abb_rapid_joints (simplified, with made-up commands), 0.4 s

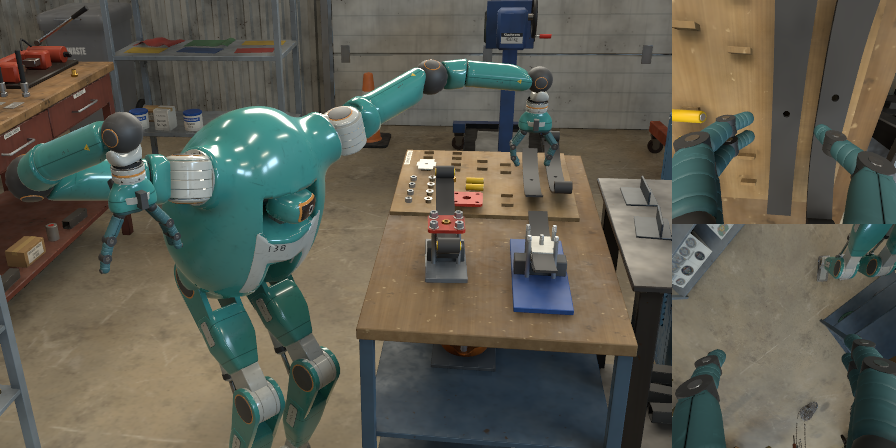R joints 127 133 -70 122 119 -113 -67, 269 -459 232, 0 0 -100, 0 100 0, 126, tips 0 -75 146, 12 74 147, -12 74 147. L joints 112 117 -108 53 -66 85 -5, 296 769 87, -2 -1 -100, 79 61 -2, 66, tips 0 42 145, 12 -41 147, -12 -41 147. Torso joints 381. Base. Camera 1523 -1088 886, -68 61 -41, 68 73 -4
T_ROB_R: MoveAbsJ [127.2,133.4,-70.3,122.2,118.7,-112.8,-67.1], v10, fine, tool0;
T_ROB_R: g_MoveTo 126.1;
T_ROB_R: Set_thumb [0.0,-74.9,145.6];
T_ROB_R: Set_index [11.5,73.7,146.7];
T_ROB_R: Set_middle [-11.5,73.7,146.7];
T_ROB_L: MoveAbsJ [112.4,117.0,-107.9,53.5,-65.6,85.1,-5.3], v10, fine, tool0;
T_ROB_L: g_MoveTo 66.2;
T_ROB_L: Set_thumb [0.0,42.4,145.3];
T_ROB_L: Set_index [11.5,-41.0,146.7];
T_ROB_L: Set_middle [-11.5,-40.9,146.8];
Set_torso [380.9];
Set_base [0.0,0.0,0.0];

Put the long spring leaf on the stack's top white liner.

T_ROB_R: MoveAbsJ [127.1,133.4,-70.3,122.2,118.7,-112.8,-67.1], v10, fine, tool0;
T_ROB_R: Set_index [11.5,73.6,146.8];
T_ROB_L: MoveAbsJ [111.3,116.5,-109.8,53.1,-63.6,82.9,-6.2], v30, fine, tool0;
T_ROB_L: Set_thumb [0.0,43.0,145.3];
T_ROB_L: Set_index [11.5,-40.8,146.8];
T_ROB_L: Set_middle [-11.5,-40.8,146.8];
